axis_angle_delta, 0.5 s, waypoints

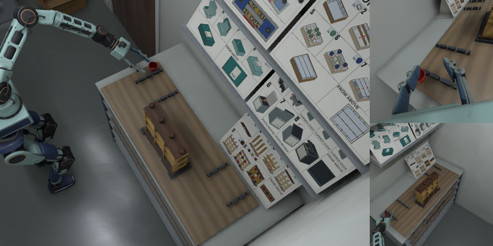R 732 -111 126, 52 -66 -54, -78 -63 2, 68. Base. Camera 220 -1092 1744, 28 32 -90, 83 -55 7

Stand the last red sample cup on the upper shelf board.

position: 4.8 4.7 -2.3; rotation: -0.13 -0.24 -0.96 10.2
base: 0.0 0.0 0.0
